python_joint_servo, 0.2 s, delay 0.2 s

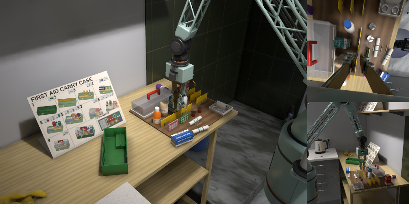R joints -10 37 122 0 20 -80, 657 105 99, 0 0 -100, -100 0 0, 18. Torso joints 165. Camera -123 1015 847, 62 -58 -52, -69 -73 0
arm.servo_j([-0.168, 0.652, 2.135, -0.008, 0.353, -1.397])
arm.gripper.move(0.018)
torso.move(0.165)

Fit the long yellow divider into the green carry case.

arm.servo_j([-0.176, 0.700, 2.134, -0.010, 0.306, -1.386])
